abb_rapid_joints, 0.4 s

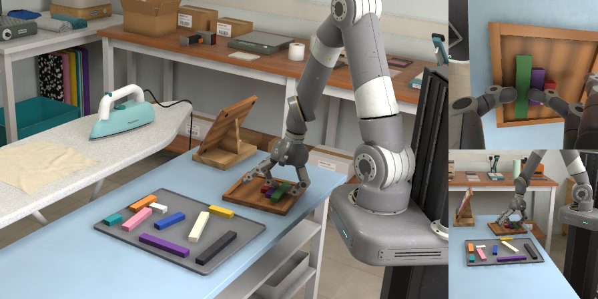R joints 65 20 -6 134 15 25 -65, 220 -374 813, 12 -7 -99, 84 -52 14, 17, tips 0 -22 158, 30 111 167, 0 18 160, -30 111 168. Torso joints 686. Base. Camera 654 1381 1698, -13 -91 -39, -99 12 5
MoveAbsJ [64.9,19.9,-6.2,134.1,14.9,24.8,-64.8], vmax, fine, tool0;
g_MoveTo 16.9;
Set_thumb [0.0,-22.2,157.7];
Set_index [30.3,110.9,167.5];
Set_middle [0.0,18.0,160.2];
Set_ring [-30.3,110.7,167.8];
Set_torso [686.0];
Set_base [0.0,0.0,0.0];

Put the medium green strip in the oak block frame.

MoveAbsJ [65.0,20.2,-6.0,134.1,15.3,24.5,-64.8], vmax, fine, tool0;
g_MoveTo 15.8;
Set_thumb [0.0,-23.3,157.7];
Set_index [30.3,111.3,166.9];
Set_middle [0.0,17.0,160.2];
Set_ring [-30.3,110.4,168.0];
Set_base [0.3,0.0,0.0];
